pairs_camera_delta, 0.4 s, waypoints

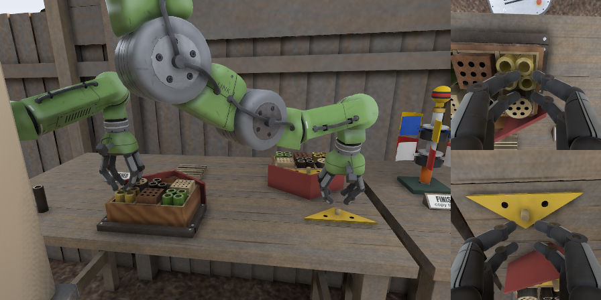R 312 126 764, 6 84 53, -99 -3 16, 25, tips 19 -21 147, 18 20 147, -18 20 146, -18 -20 147. L -280 93 760, 1 96 29, -99 -3 16, 15, tips 19 16 147, 18 -15 146, -18 -16 147, -18 16 146. Base. Camera 404, -2 -96 -29

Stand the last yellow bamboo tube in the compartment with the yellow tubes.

R: position x=+0 y=+0 z=+0 grip=-1 thumb thumb_x=+0 thumb_y=+1 thumb_z=+0 index index_x=+0 index_y=+0 index_z=+0 middle middle_x=+0 middle_y=+0 middle_z=+0 ring ring_x=+0 ring_y=+0 ring_z=+0 | L: position x=-4 y=-6 z=-1 rotation rx=-0.3 ry=+0.2 rz=-0.6 grip=+3 thumb thumb_x=+0 thumb_y=+0 thumb_z=+0 index index_x=+0 index_y=-3 index_z=+1 middle middle_x=+0 middle_y=-1 middle_z=+0 ring ring_x=+0 ring_y=+1 ring_z=+0 | base forward=+0 left=+0 turn_left=+0.0
